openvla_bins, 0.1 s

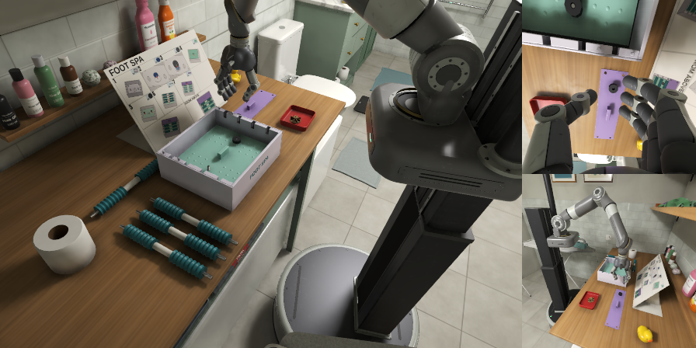R -82 -286 1144, -8 72 69, -91 -33 24, 40, tips 0 -33 176, 30 31 178, 0 30 178, -30 31 178. Base. Camera 731, 6 -72 -69

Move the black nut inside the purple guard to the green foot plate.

126 133 147 127 131 130 68 128 128 128 128 128 128 128 128 128 128 128 128 128 128 128
